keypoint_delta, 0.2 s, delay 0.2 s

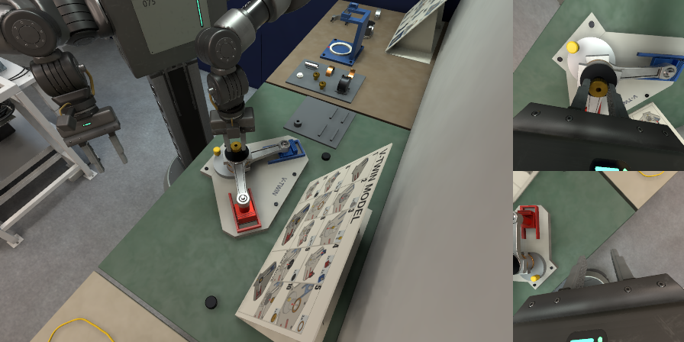R -358 505 401, 19 91 -36, -88 0 -47, 44. L -74 587 519, 0 100 0, 100 0 9, 31. Base. Camera 705, -2 81 59, 100 3 0

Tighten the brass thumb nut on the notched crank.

R500500500 L501500500469500493531500507 B500500500
